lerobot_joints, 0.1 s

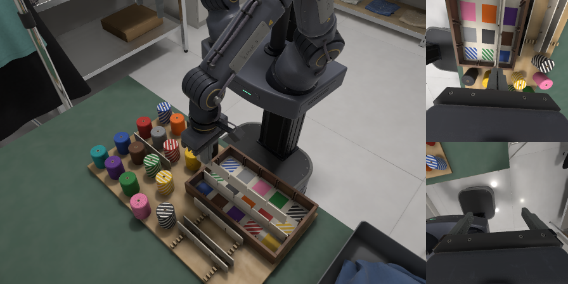R joints -10 -13 -13 121 -24 73 5, 281 -301 261, 0 0 -100, 0 -100 0, 110. L joints -19 36 -24 96 -8 50 100, 489 215 131, 1 0 -100, 100 10 1, 1. Torso joints 502. Base. Camera 806 611 780, -43 -49 -76, -75 66 -1
{"right_j1.pos": -10.1, "right_j2.pos": -13.4, "right_j3.pos": -12.7, "right_j4.pos": 121.0, "right_j5.pos": -24.1, "right_j6.pos": 72.8, "right_j7.pos": 5.1, "right_grip.pos": 100, "left_j1.pos": -19.4, "left_j2.pos": 35.6, "left_j3.pos": -24.2, "left_j4.pos": 96.4, "left_j5.pos": -8.0, "left_j6.pos": 50.1, "left_j7.pos": 100.0, "left_grip.pos": 1, "t1.pos": 501.9, "forward.pos": 0.0, "left.pos": 0.0, "turn_left.pos": 0.0}

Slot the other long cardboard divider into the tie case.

{"right_j1.pos": -10.1, "right_j2.pos": -13.3, "right_j3.pos": -12.7, "right_j4.pos": 121.0, "right_j5.pos": -24.1, "right_j6.pos": 72.8, "right_j7.pos": 5.1, "right_grip.pos": 100, "left_j1.pos": -21.0, "left_j2.pos": 30.8, "left_j3.pos": -26.1, "left_j4.pos": 106.4, "left_j5.pos": -9.9, "left_j6.pos": 45.2, "left_j7.pos": 100.8, "left_grip.pos": 0, "t1.pos": 501.9, "forward.pos": 0.0, "left.pos": 0.0, "turn_left.pos": 0.0}
